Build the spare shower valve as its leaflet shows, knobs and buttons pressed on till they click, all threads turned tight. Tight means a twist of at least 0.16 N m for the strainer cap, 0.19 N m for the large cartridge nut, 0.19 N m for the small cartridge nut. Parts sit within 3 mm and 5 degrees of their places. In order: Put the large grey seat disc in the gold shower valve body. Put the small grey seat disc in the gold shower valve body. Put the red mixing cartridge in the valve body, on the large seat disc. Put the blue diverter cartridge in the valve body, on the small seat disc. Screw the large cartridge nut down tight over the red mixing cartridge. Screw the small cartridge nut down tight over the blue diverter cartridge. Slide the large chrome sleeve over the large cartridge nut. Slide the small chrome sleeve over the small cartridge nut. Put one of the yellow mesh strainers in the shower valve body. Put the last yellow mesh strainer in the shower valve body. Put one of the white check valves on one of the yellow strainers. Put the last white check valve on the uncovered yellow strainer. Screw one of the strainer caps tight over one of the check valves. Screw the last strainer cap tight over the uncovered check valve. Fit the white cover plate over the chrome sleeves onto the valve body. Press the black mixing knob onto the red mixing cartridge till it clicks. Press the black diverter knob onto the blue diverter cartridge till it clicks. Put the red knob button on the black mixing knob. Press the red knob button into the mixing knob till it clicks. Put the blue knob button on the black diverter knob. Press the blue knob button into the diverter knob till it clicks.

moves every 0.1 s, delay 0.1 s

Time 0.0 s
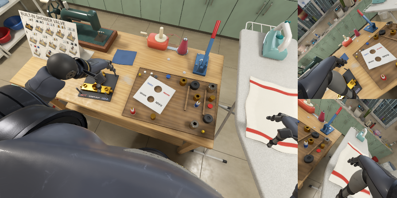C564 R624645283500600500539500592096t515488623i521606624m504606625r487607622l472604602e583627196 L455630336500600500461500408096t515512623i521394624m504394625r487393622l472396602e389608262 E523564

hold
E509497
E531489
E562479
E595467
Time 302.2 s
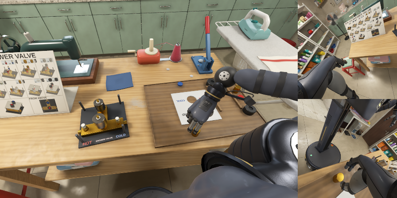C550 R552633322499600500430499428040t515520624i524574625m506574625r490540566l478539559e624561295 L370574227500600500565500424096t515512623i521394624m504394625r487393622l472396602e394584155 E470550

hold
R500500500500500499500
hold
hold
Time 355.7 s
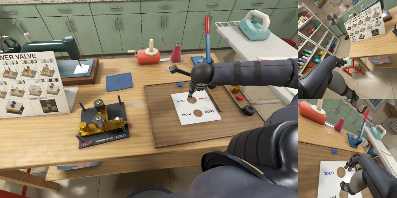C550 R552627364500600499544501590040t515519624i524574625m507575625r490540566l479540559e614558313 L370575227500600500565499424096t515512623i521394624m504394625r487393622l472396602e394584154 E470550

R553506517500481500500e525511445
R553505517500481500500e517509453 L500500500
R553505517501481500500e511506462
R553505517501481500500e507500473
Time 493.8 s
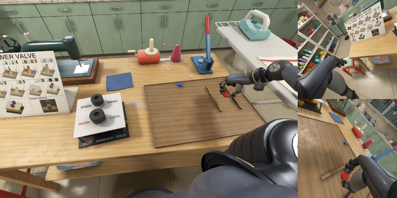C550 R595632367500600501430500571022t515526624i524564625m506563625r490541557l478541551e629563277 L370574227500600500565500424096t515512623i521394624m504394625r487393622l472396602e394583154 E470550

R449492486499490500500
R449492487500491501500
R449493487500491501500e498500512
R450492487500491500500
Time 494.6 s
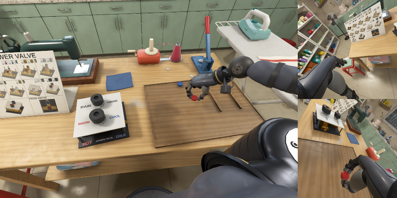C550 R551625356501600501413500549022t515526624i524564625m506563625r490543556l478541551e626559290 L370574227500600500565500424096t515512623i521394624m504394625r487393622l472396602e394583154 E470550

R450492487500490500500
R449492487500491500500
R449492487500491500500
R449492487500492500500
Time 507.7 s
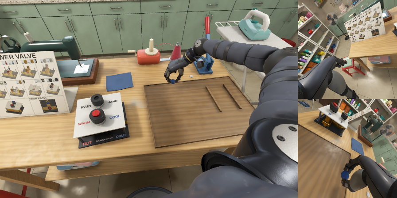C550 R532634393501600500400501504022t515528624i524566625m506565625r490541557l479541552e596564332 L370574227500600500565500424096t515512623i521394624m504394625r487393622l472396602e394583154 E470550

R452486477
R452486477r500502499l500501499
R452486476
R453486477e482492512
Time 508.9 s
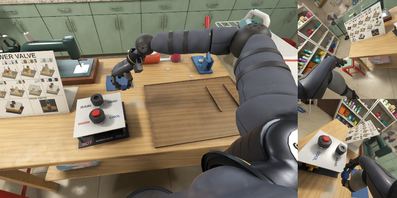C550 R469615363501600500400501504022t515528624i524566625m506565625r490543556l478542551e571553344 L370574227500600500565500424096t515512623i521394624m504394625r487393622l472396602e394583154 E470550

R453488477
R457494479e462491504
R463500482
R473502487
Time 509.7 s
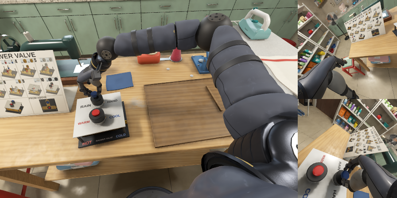C550 R443612350501600500400501504022t515528624i524566625m506565625r490543556l478542551e545549348 L370574227500600500565500424096t515512623i521394624m504394625r487393622l472396602e394583154 E470550

hold
hold
R501503500 Le504498498
R502507501
R502508501
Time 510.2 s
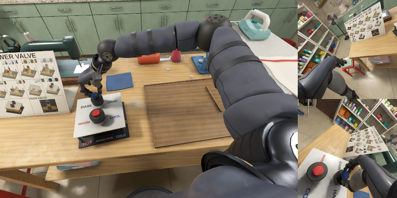C550 R443615350500600500400500504022t515528624i524566625m506565625r490543556l478542551e545550348 L370575227500600500565500424096t515512623i521394624m504394625r487393622l472396602e394584154 E470550

R501508500
R500504500
hold
hold
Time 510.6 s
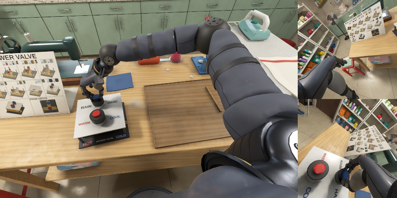C550 R443618350500600500400500504022t515528624i524566625m506565625r490543556l478542551e545551348 L370575227500600500565499424096t515512623i521394624m504394625r487393622l472396602e395584153 E470550

R500500500t501514496i499493498m500494498
R500501500t500505499i499497499m500498499
Rt500499500i500501500m500501500
Rt500498500i500502500m500502500
Rt500497500i500503500m500503500
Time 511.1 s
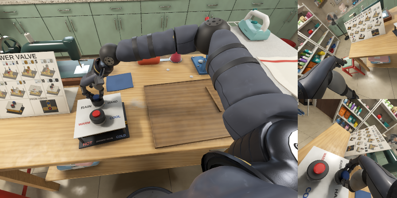C550 R443618350500600500400500504025t515527625i524566625m506566625r490543556l478542551e545552348 L370575227500600500565500424096t515512623i521394624m504394625r487393622l472396602e395584154 E470550

Rt500496500i500504500m500504500
Rt500495500i500505500m500506500r500498504l501498503
Ri500503500m500504500r500499503l501497504
Rt500498500r500498507l500499503
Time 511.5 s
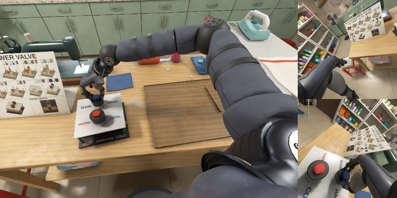C550 R443618350500600500400500504034t515523624i524571625m506571625r490543557l478542552e545552348 L370575227500600500565500424096t515512623i521394624m504394625r487393622l472396602e395584154 E470550

Rr500500504l500499502
R500499500r500500504l500500502
R500493500r500500502
R499487500r500500502l500500502
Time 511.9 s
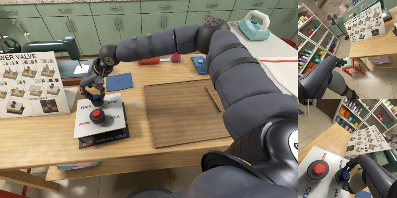C550 R443618350500600500400500504037t515521624i524572625m506573625r490541563l478540556e545552348 L370575227500600500565500424096t515512623i521394624m504394625r487393622l472396602e395584154 E470550

R493488500
R486494501r500499501l501500502
R483499501r500499501
R484502501r500499501
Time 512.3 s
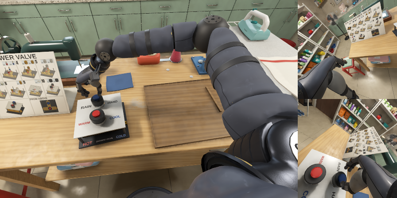C550 R440613351500600500400500504037t515521624i524572625m506573625r490541565l478539558e542550348 L370575227500600500565500424096t515512623i521394624m504394625r487393622l472396602e394584154 E470550

R490502500l500500501
hold
hold
hold
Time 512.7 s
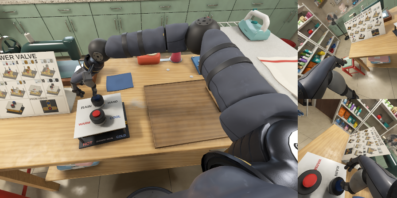C550 R436614351500600500400501504037t515521624i524572625m506573625r490540566l479540559e538551347 L370575227500600500565500424096t515512623i521394624m504394625r487393622l472396602e395584154 E470550

hold
R500502500
R500505500
R500506500
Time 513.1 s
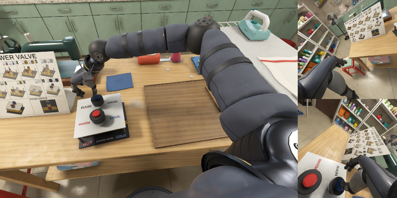C550 R436615351500600500400500504037t515521624i524572625m506573625r490540566l478540559e538551347 L370575227500600500565500424096t515512623i521394624m504394625r487393622l472396602e395584154 E470550

R500506500
R501508500
R501510501e499501500
R501512501
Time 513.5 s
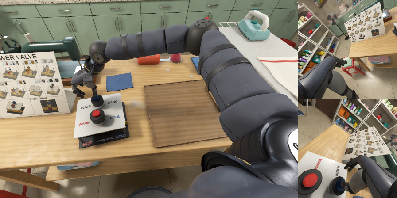C550 R435615351500600500400500504037t515521624i524572625m506573625r490540566l478540559e538552348 L370575227500600500565500424096t515512623i521394624m504394625r487393622l472396602e395584154 E470550

R501514500
R500501501
hold
hold
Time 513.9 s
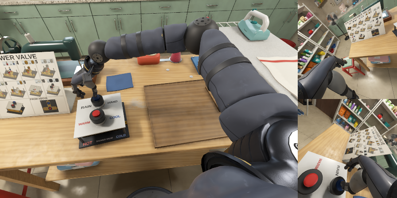C550 R435615351501600500400501504037t515521624i524572625m506573625r490540566l478540559e537551348 L370575227500600500565500424096t515512623i521394624m504394625r487393622l472396602e395584154 E470550

hold
hold
hold
hold
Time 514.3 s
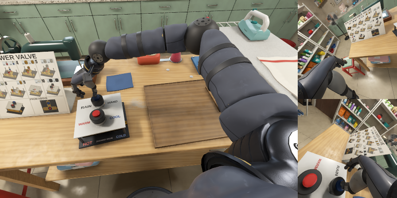C550 R435615351501600500400501504037t515521624i524572625m506573625r490540566l478540559e537551348 L370575227500600500565500424096t515512623i521394624m504394625r487393622l472396602e394584154 E470550

R502492500t500496500i500505500m500504500
R503483500500500501500t500485500i500513500m500513500
R502481500t500483500i500516500m500515500
R504484500t500488500
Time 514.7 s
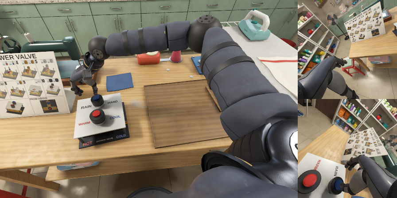C550 R436611351500600500400500504055t515512625i524581625m506582625r490540566l478540559e539550347 L370575227500600500565500424096t515512623i521394624m504394625r487393622l472396602e395584154 E470550

R513479501
R523473502t500499500e524484499
R532475503
R537481504
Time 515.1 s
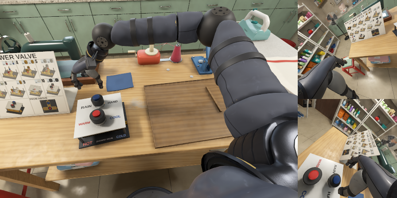C550 R443601351499600500400499504070t515504625i524589625m506589625r490540566l478540559e545545347 L370575227500600500565499424096t515512623i521394624m504394625r487393622l472396602e395584154 E470550

R539484504
R539485504
R535488504
R530490503e529496493
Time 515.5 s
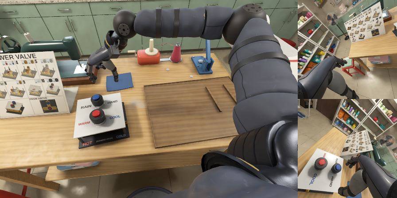C550 R460594353499600500400499504070t515504625i524589625m506589625r490540566l478540559e562543346 L370575227500600500565500424096t515512623i521394624m504394625r487393622l472396602e394584154 E470550

R523492502
R515494501
R507497501
hold
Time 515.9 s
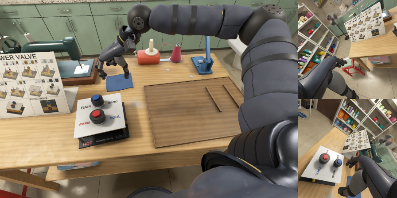C550 R468592354499600500400499504070t515504625i524589625m506589625r490540566l478540559e571543343 L370575227500600500565500424096t515512623i521394624m504394625r487393622l472396602e395584154 E470550

hold
hold
hold
hold
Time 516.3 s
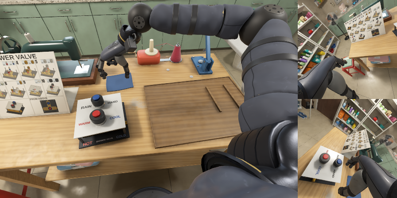C550 R469591354500600500400500504070t515504625i524589625m506589625r490540566l478540559e572543343 L370575227500600500565500424096t515512623i521394624m504394625r487393622l472396602e395584154 E470550

hold
hold
hold
hold
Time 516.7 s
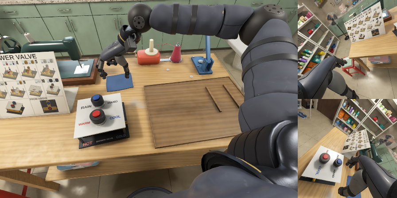C550 R469591354500600500400500504070t515504625i524589625m506589625r490540566l478540559e572543343 L370575227500600500565500424096t515512623i521394624m504394625r487393622l472396602e395584154 E470550

hold
hold
hold
hold
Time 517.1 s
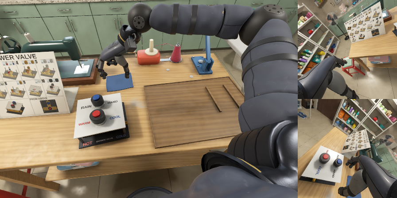C550 R469591354500600500400500504070t515504625i524589625m506589625r490540566l478540559e572543343 L370575227500600500565500424096t515512623i521394624m504394625r487393622l472396602e395584154 E470550

done
